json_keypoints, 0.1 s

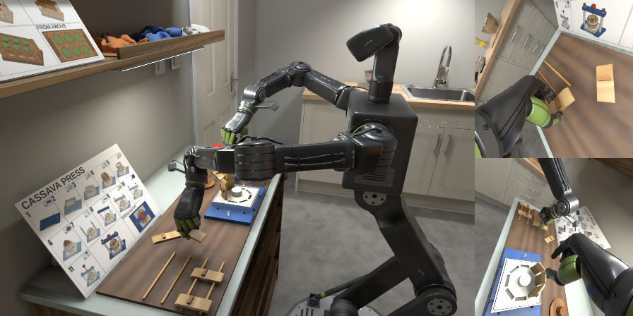R 467 4 232, 5 13 -99, 38 91 14, 12, tips 15 28 124, 15 67 125, 6 43 74, -10 40 66, -21 39 59. L 521 294 80, -20 -9 -98, -22 -97 13, 17, tips 15 -25 124, 15 -69 125, 6 -45 63, -10 -43 56, -22 -42 51. Base. Camera 161 1078 699, 25 -88 -40, -96 -27 0
{"right": {"points": [460.8, -11.9, 351.0, 460.8, -10.7, 229.9, 473.1, 18.9, 234.5], "thumb": [15.1, 27.6, 124.1], "index": [14.9, 66.6, 125.2], "middle": [6.3, 43.4, 74.2], "ring": [-9.8, 40.3, 66.1], "little": [-21.0, 39.3, 59.3]}, "left": {"points": [544.9, 304.2, 197.2, 517.1, 275.8, 82.5, 525.4, 311.5, 77.6], "thumb": [14.7, -24.9, 124.3], "index": [15.1, -69.1, 125.3], "middle": [6.5, -44.6, 63.1], "ring": [-10.0, -42.8, 55.9], "little": [-21.9, -42.1, 50.8]}, "base": [0.0, 0.0, 0.000]}

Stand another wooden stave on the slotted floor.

{"right": {"points": [445.4, -37.6, 391.7, 446.0, -27.3, 271.1, 451.3, 3.7, 278.1], "thumb": [15.2, 27.5, 124.1], "index": [14.7, 66.2, 125.1], "middle": [6.1, 43.6, 74.1], "ring": [-9.8, 40.4, 65.6], "little": [-21.5, 39.4, 58.7]}, "left": {"points": [517.0, 270.0, 219.1, 501.7, 235.6, 104.7, 510.9, 254.3, 99.8], "thumb": [15.3, -35.1, 122.2], "index": [16.4, -58.5, 123.1], "middle": [6.5, -44.6, 63.0], "ring": [-10.1, -43.2, 55.7], "little": [-21.4, -41.7, 51.0]}, "base": [0.0, -0.1, 0.000]}
